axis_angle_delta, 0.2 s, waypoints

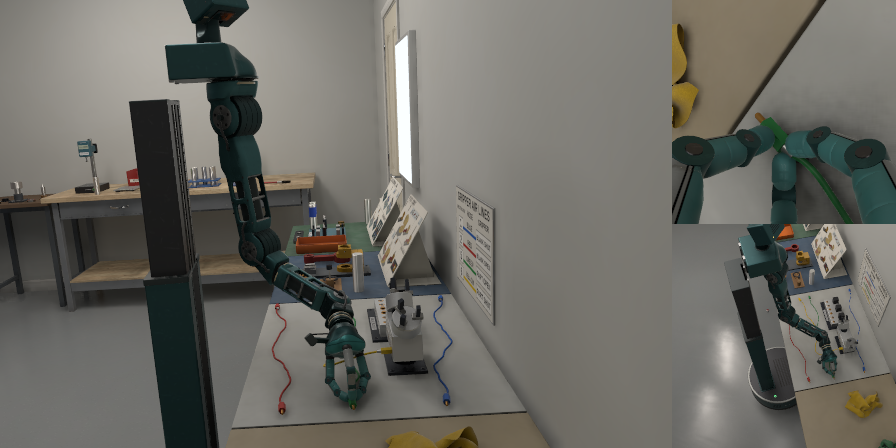R 293 -367 23, 1 -64 -77, -2 77 -64, 9, tips 0 -17 152, 9 5 150, -9 5 150. Base. Camera 158 -1512 646, 10 97 -20, 99 -12 -6

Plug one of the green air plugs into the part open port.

position: 0.1 0.3 2.7; rotation: -0.07 0.06 1.00 5.5; gripper: 0.0; thumb: 0.0 0.0 0.0; index: -1.2 -0.8 -0.8; middle: 1.3 -0.8 -0.9
base: 0.0 0.0 0.0
